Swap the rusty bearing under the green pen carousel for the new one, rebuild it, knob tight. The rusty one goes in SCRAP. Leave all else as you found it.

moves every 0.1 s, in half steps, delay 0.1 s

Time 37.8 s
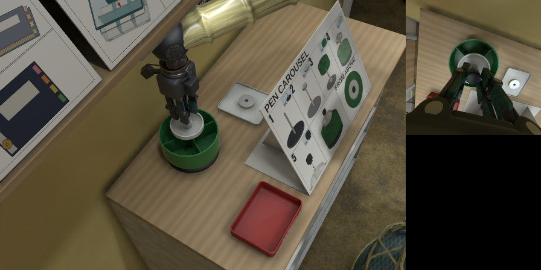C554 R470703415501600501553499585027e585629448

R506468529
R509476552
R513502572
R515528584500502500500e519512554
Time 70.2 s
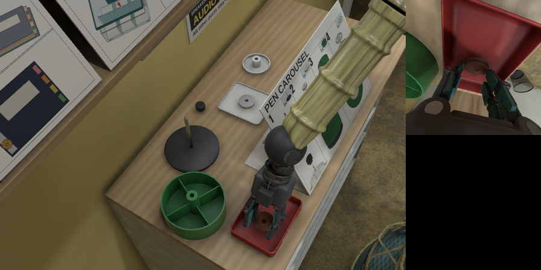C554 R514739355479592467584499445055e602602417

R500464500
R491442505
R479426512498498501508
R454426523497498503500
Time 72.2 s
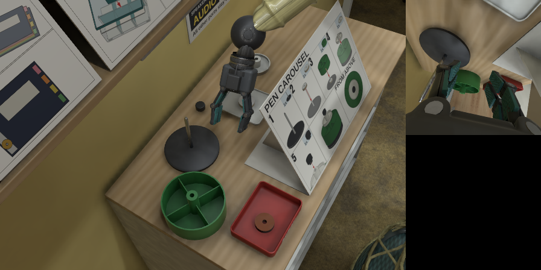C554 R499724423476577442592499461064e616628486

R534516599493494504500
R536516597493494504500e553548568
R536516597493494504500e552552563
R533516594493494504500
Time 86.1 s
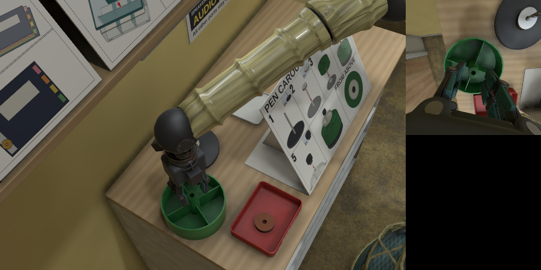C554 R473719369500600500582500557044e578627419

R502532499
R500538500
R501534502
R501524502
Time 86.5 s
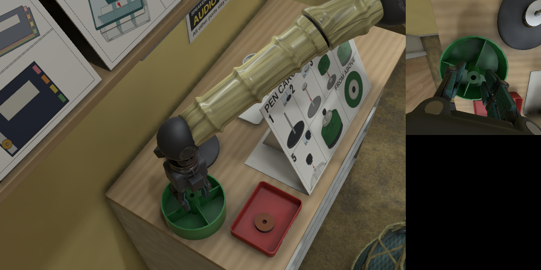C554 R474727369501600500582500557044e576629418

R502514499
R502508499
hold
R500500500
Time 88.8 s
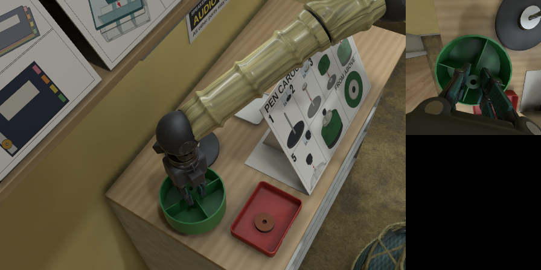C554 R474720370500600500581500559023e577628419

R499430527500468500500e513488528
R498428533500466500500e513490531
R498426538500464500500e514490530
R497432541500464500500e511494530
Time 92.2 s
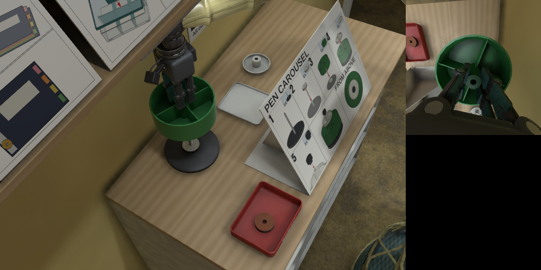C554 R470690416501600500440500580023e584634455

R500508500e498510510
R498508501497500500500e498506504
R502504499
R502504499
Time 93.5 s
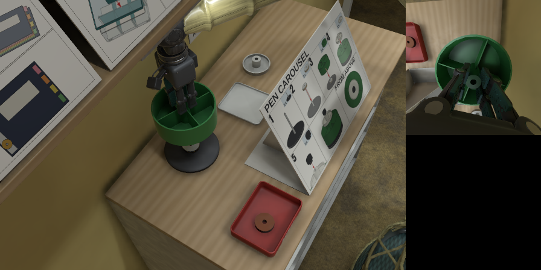C554 R470695416501600499440501580023e584637457

R500574500e491528518
R500582500e490530516
R502578499e490528513
R502562499e490524510
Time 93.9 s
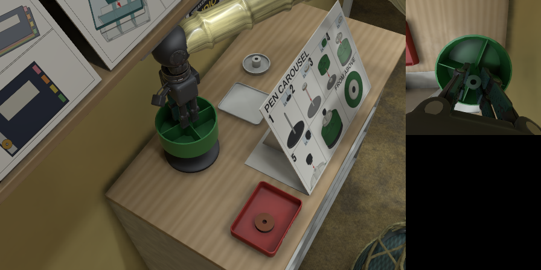C554 R470711416501600499440501580023e582642460

R500542500e494514505
R502524499e497508503
R502514499e497506503
Re498502501
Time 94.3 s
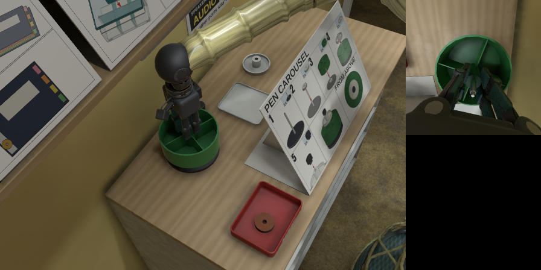C554 R470721416501600499440501580023e580646462

hold
hold
R500502500500500500521
R500498500
R500486500
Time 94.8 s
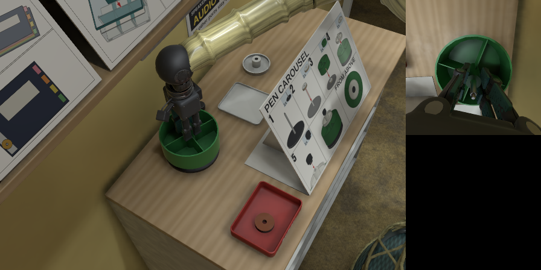C554 R470722416501600499440501580023e580646462

R500466500
R502438499e509478492
R500420500e510474490
R504418505e512472490
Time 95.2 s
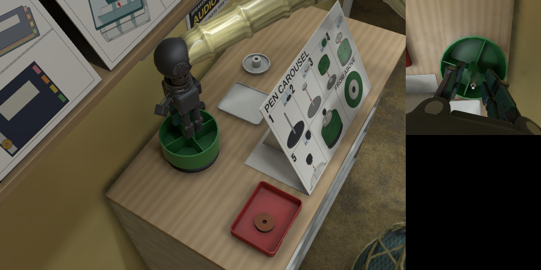C554 R470715416501600499440501580045e582643461

R506428511e513474494
R512454518500506500500e518480506
R520482530500514500500e522484521
R533510553502522499500e534488542
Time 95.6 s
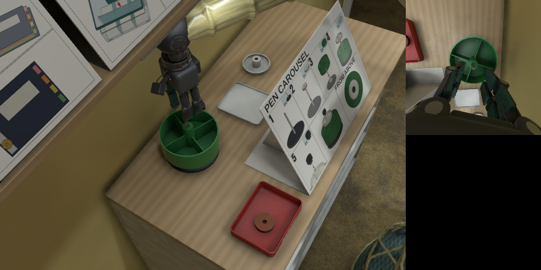C554 R472700418501600499441501581045e585638460

R544524570502528499500e546488556
R552532579500532500500e554488562
R553532580500532500500e555490561
R552532579500530500500e554492556
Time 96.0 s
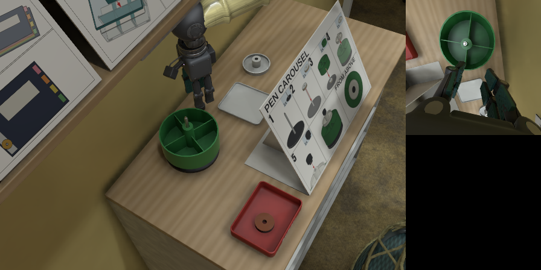C554 R481704432500600500459500591045e594635471

R552534579499530498500e553494552
R552532582499532498500e552496551
R552532582502532499500e552498548
R552534579502530499500e552500545
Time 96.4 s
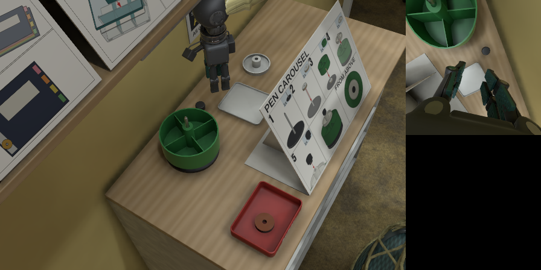C554 R491711448500600500479501598045e606633483

R551534577500530500500e553500542
R550532580500532500500e551500541
R550530580502530499500e552502538
R552532579502530499500e550504536
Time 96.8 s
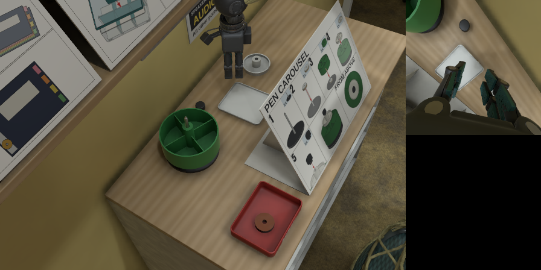C554 R503719468500600500506500600045e618633493

R552534579500530500500e549506535
R549532576500530500500e547506532
R544526570502528499500e540506527
R535520552502520499500
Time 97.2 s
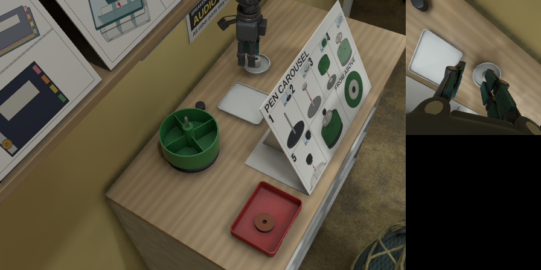C554 R515727485500600500529500596045e630635501

R524514535500514500500
R511506517
hold
hold
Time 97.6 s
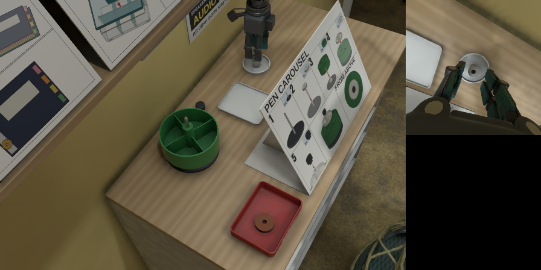C554 R520730494500600500539500592045e635635504

hold
hold
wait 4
R499502498
hold
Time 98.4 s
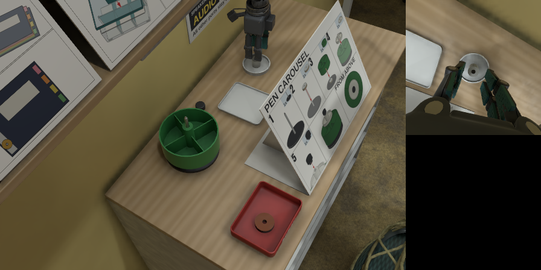C554 R520730494500600500539500592045e635635504

hold
hold
R500516500
R500534500
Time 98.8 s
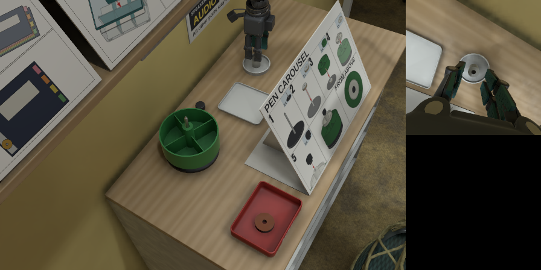C554 R520730494500600500539500592045e635635504

R500542500
R500538500e489518506
R500526497e494514505
R502512499e497506503
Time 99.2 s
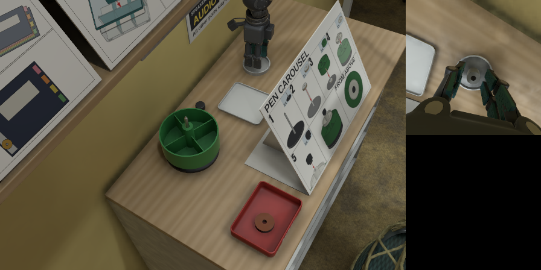C554 R520738494500600500539500592045e632638505

R500502500
hold
R500500500500500500470
hold
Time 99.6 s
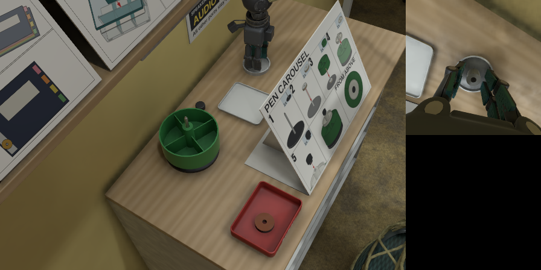C554 R520740494500600500539500592045e632639505

hold
hold
hold
hold
R499482498
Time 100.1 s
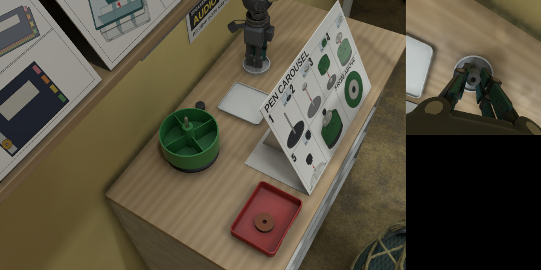C554 R520740494500600500539500592023e632639505

R498464494
R489446480
R478438464502498499500e487478477
R463442442500496497500e470480470
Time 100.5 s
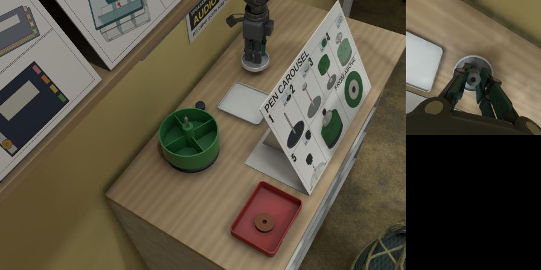C554 R518731491500600500539500592023e633636503

R453454427500496500500e457482463
R448460421500494500500e453482458
R450460420500494500500e452484457
R448458421498496501500e453486456
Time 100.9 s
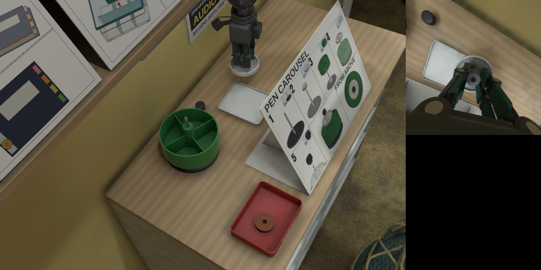C554 R508721476501600501535499594023e624632495

R448460421498496501500e453486453
R448458421500494500500e452488451
R451458421500494500500e452490451
R451460421e452492448
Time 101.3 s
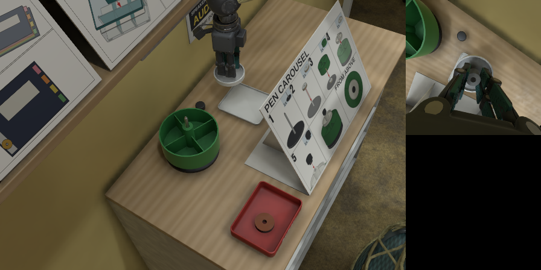C554 R497712458501600500532500595023e613629485

R451460421500496500500e453494446
R450462420500492500500e451496444
R448466421501492502500e452500441
R445472418e450504440
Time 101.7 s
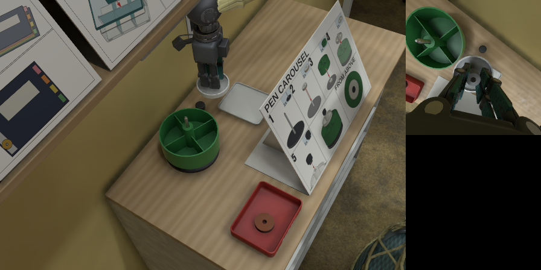C554 R486704441501600500527499596023e602627473

R447478417498496501500e448508437
R448488418498494501500e449512438
R453496424e453516443
R464498444500498500500e463514455
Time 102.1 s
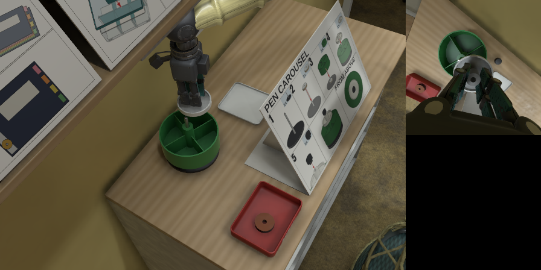C554 R474700423501600500524500597023e591629459

R475498463e476510471
R489498483500498503500e490504488
R498500494
R500500500500500500500
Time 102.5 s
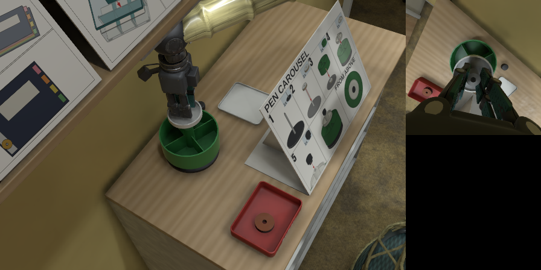C554 R470700416500600500523500597023e585631452

hold
R500500500
hold
hold
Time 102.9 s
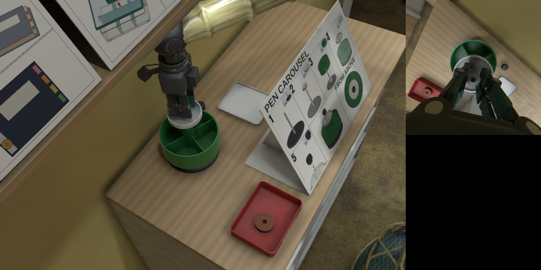C554 R470700416501600500523500597023e585632451

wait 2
R500504500
R500508500
R499512498
R499512498
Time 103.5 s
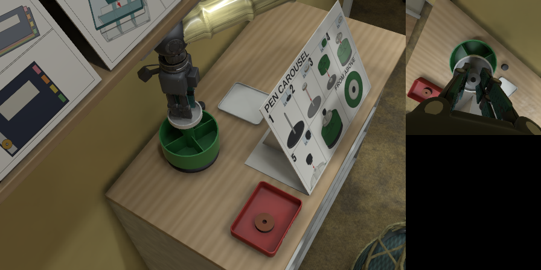C554 R470701416501600500523500597023e584632452

R502510499
R502510499
R500510500
R500510500
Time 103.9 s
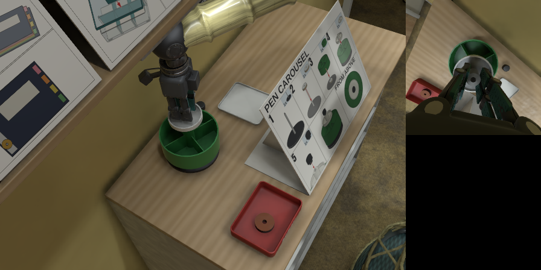C554 R470703416501600500523500597023e584632452

R500510500
R500510500
R500510500
R500510500
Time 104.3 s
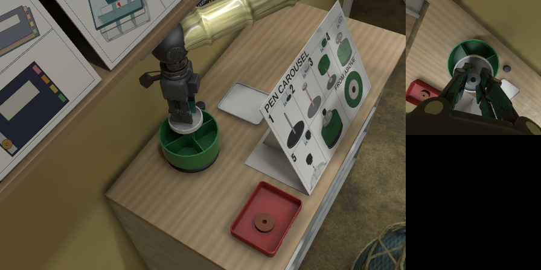C554 R470706416501600500523500597023e584633452

R500510500
R500510500
R502510499
R502510499
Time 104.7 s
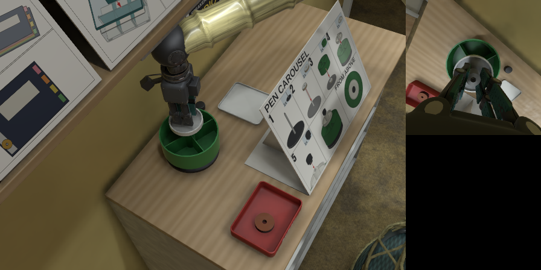C554 R470708416501600500523500597023e583634452

R500510500
R500510500e498508507
R500510500
R500510500
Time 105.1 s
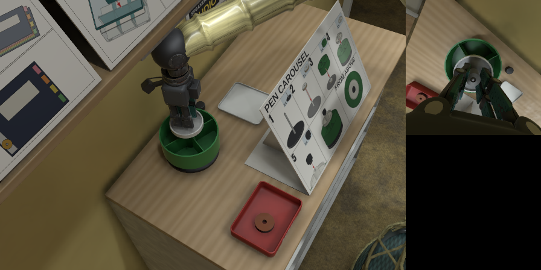C554 R470710416501600500523500597023e583635453

R502508499
hold
hold
hold
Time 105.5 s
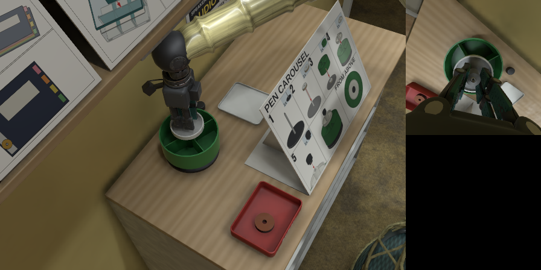C554 R470712416500600500523500597023e583635453

R500500500500498500521
R500498500
R500484500
R500464500500502500500
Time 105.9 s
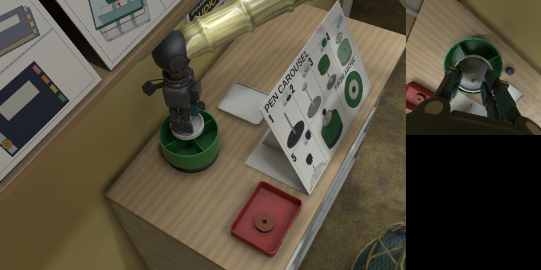C554 R470712416501600500522500598044e583635454

R502444506
R503434516500502500500e513482500
R507448541500510500500e517488514
R511474566500520500497e522490526
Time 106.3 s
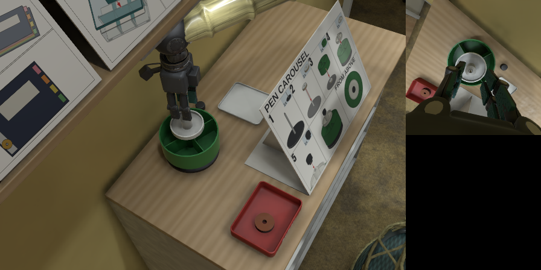C554 R470701417500600500523500597044e585632453

R513494585500526500500e525494537
R516508595500528500500e526498544
R516536588500526500500e521508545
R514560577502522499500e514516543
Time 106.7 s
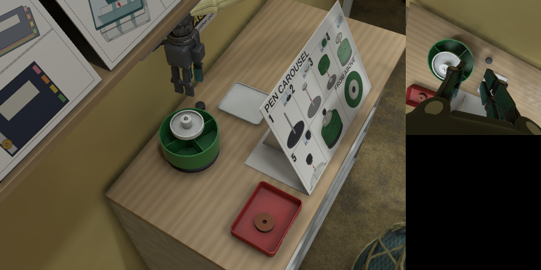C554 R473700437500600500543500590041e591630460

R509580555502514499500e504524536
R506594536500510500500e497528528
R506596526500508500500e493532524
R505588522500506500500e492530519
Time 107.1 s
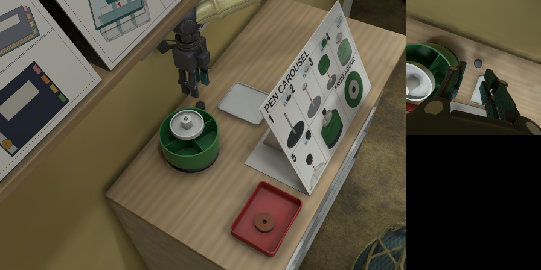C554 R475718449501600500552500585041e592635469

R503566516e493524514
R502542509501502502500e495516509
R503520503
R501506502
